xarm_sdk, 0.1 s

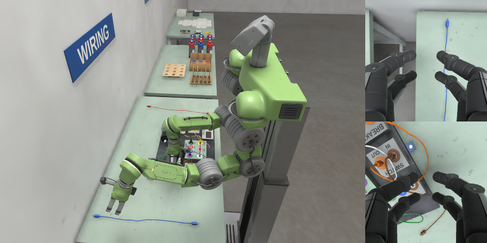R 357 -10 941, -7 4 -100, 44 90 0, 20, tips 18 -18 147, 18 18 146, -18 18 146, -18 -18 146. L 572 336 1040, 40 0 -91, 0 -100 0, 30, tips 18 23 147, 18 -23 147, -18 -23 147, -18 23 146. Base. Camera 246 950 1925, 7 -80 -59, -100 -9 0
right.set_servo_cartesian([357.5, -10.0, 940.8, 179.9, -4.7, 154.0])
right.set_gripper_position(136)
right.move_thumb(18.4, -18.1, 146.9)
right.move_index(18.4, 18.0, 146.4)
right.move_middle(-18.4, 17.6, 146.4)
right.move_ring(-18.4, -17.7, 146.5)
left.set_servo_cartesian([571.5, 336.5, 1040.3, -179.9, -23.8, -0.3])
left.set_gripper_position(200)
left.move_thumb(18.4, 22.8, 146.9)
left.move_index(18.4, -22.8, 146.6)
left.move_middle(-18.4, -22.8, 146.6)
left.move_ring(-18.4, 22.9, 146.3)
base.move(0.0, 0.0, 0.0)

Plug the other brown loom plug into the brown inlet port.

right.set_servo_cartesian([357.2, -9.0, 940.9, 179.9, -4.6, 154.0])
right.move_thumb(18.4, -17.7, 146.8)
right.move_index(18.4, 17.6, 146.3)
right.move_middle(-18.4, 17.4, 146.3)
right.move_ring(-18.4, -17.5, 146.4)
left.set_servo_cartesian([571.2, 337.6, 1040.1, -179.9, -23.8, -0.2])
left.set_gripper_position(201)
left.move_index(18.4, -22.9, 146.5)
left.move_middle(-18.4, -22.9, 146.5)
left.move_ring(-18.4, 23.0, 146.2)
base.move(36.1, 18.6, 0.0)
